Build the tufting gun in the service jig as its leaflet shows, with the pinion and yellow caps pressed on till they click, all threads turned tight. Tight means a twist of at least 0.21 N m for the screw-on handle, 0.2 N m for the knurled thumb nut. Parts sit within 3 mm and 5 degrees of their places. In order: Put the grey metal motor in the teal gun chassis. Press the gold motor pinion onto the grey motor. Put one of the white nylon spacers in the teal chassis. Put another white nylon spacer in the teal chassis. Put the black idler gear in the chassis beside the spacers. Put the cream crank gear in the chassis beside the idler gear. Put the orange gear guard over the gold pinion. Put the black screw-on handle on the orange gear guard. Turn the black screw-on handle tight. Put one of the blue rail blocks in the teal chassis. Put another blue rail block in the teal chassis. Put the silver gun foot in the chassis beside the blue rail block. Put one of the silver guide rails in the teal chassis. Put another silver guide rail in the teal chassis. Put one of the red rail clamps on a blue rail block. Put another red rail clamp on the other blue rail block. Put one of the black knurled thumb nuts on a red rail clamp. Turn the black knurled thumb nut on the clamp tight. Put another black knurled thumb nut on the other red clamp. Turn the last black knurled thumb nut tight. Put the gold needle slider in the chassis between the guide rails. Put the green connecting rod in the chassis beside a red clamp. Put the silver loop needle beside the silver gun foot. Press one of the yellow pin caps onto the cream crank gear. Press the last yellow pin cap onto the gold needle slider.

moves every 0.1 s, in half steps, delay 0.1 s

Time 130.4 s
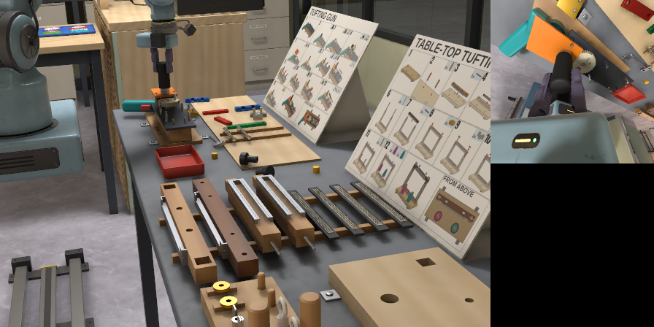C520 R452586667501600500584499446028e404475639

R495502496500560500500
hold
R500502500
hold
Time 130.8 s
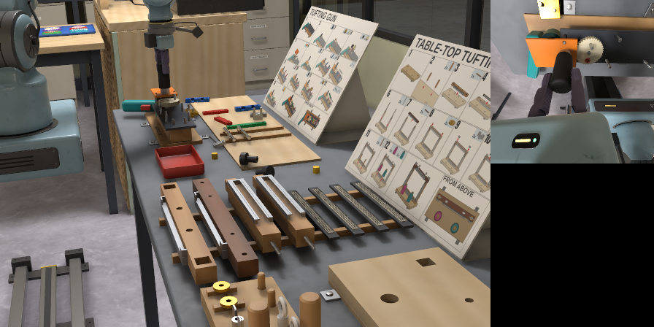C520 R451586665501600499548499412028e398477643

R500502500500500500510
R501502497500500500508
R503502498500484500500
R509500503500440500500
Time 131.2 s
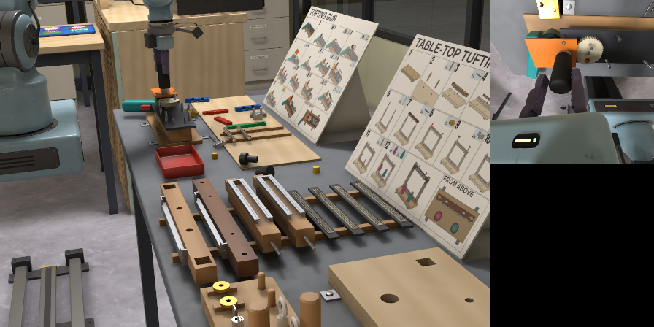C520 R451586665501600499549499413036e398477643

R513500508501400497500
R512500514501386497500
R506498515500398500486
R501498509500442500500
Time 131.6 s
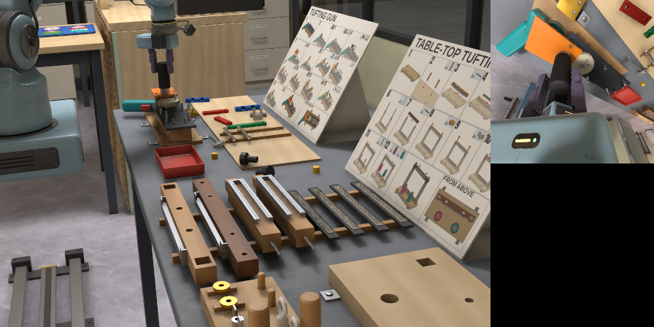C520 R453586667502600500594499467034e406474639

R497500502500482500500
hold
R498500497500516500500
R496500491500560500500
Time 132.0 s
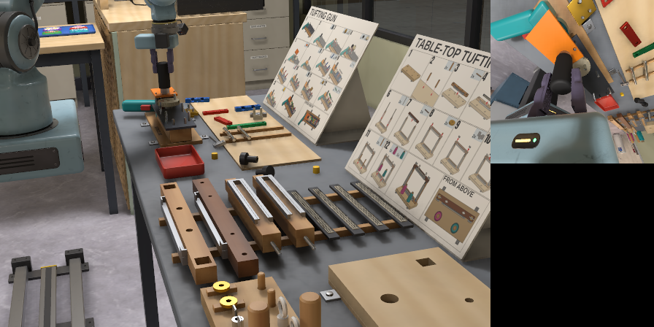C520 R453586668501600501598499482028e408474637

R494500487498600501490
R489500488498616501500
R488500489500608500500e457514522
R491500494502564499500
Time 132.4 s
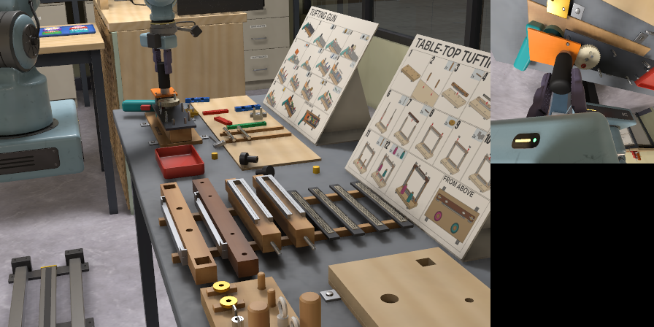C520 R451586666500600500564499423029e401476641

hold
hold
hold
hold
R500500500500506500510
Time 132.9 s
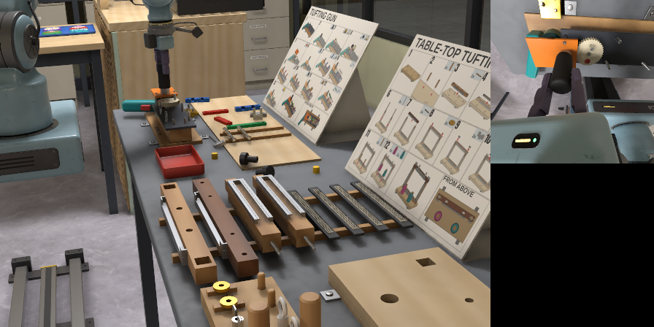C520 R451586665501600500550499414028e399476642

R500500500500504500508
hold
hold
R500494500
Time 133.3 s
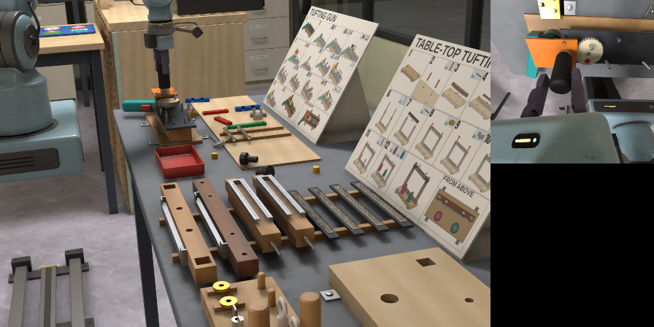C520 R451586665501600500549499413036e398477642

R501476497
R502456499500498500488
R503442505500490500500
R507444517501478497500
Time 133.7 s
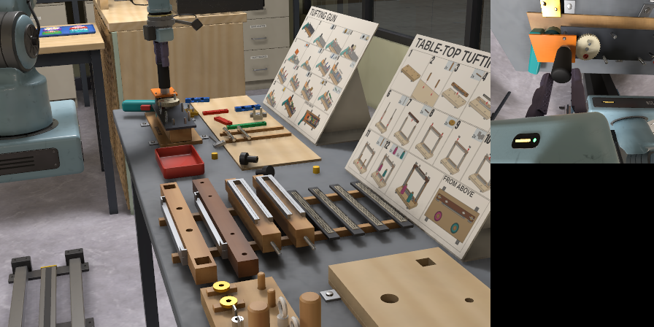C520 R451580665501600500550499414028e397474640

R511470531502456496500
R514502546502438496500
R518522551503430498500
R517528554505426497500
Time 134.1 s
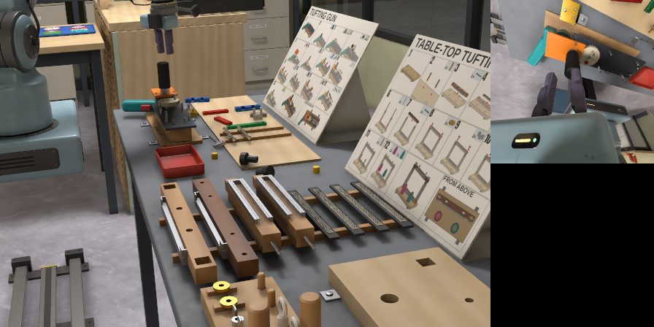C520 R453576673503600502578499437024e398472637

R518530555505426497500
R517530554506426498500
R516530552507426500500
R516530552507426500500
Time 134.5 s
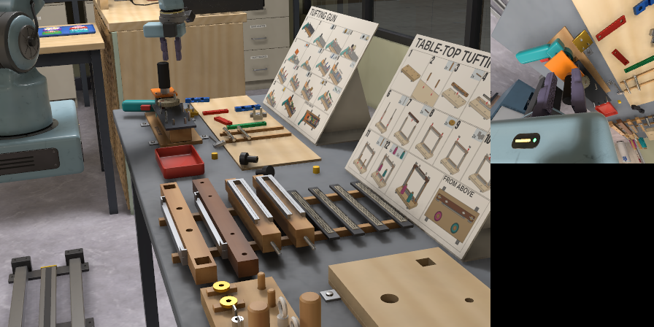C520 R457581683502600507598499481024e408477640

R514530553506426501500
R516530552506426501500
R516530552507426503500
R515528550505428504500
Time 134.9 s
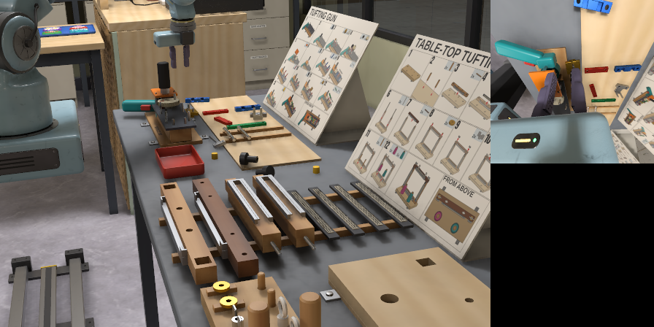C520 R461589696495599511590500543024e421485643

R515530550504426502500
R515530550505426504500
R515530550503426505500
R515530548501428504500
